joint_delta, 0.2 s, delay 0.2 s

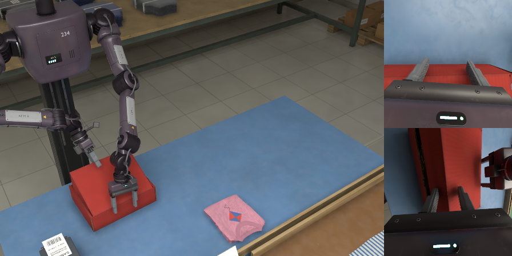R joints 60 34 -110 112 -24 -57 40, 397 -19 161, 51 21 -83, 85 0 52, 40. L joints 49 -2 -60 31 -40 -35 86, 610 -2 71, 26 -14 -95, -3 -99 14, 78. Torso joints 930. Base. Camera 1748 -429 1350, -67 45 -60, 56 83 -1

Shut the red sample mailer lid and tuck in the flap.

R510496474496542495480499 L499498498496499501496500 B500500500
